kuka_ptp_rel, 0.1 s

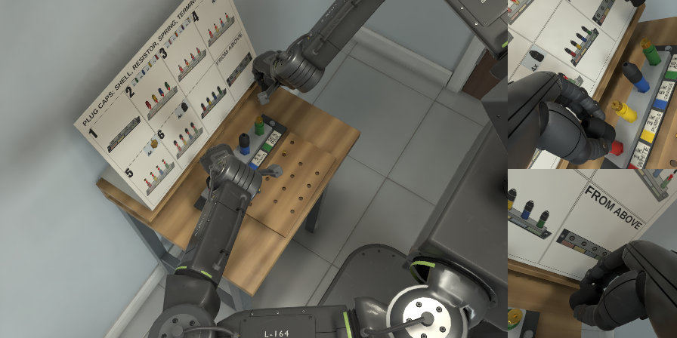R joints 100 28 -129 104 51 -66 117, 547 -142 140, 0 0 -100, 92 -40 0, 17, tips 12 24 105, 20 54 106, 5 54 105, -8 34 48, -18 34 43. L joints 79 42 -102 112 45 -50 56, 498 72 139, -2 0 -100, -85 52 1, 18, tips 12 -22 105, 20 -52 106, 5 -54 105, -9 -35 48, -18 -34 44. Torso joints 792. Base. Camera 187 399 1189, 24 -32 -92, -83 -56 -2

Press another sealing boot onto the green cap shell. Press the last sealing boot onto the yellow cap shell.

R: PTP_REL {A1 -0.93, A2 1.76, A3 1.19, A4 0.69, A5 -2.01, A6 3.96, A7 -6.54}
R: GRIP(2.3)
R: SET_ring({ring_x 0.0, ring_y 0.9, ring_z -0.9})
L: PTP_REL {A1 -0.09, A2 -1.69, A3 -0.06, A4 -2.02, A5 0.03, A6 0.36, A7 0.09}
L: GRIP(2.9)
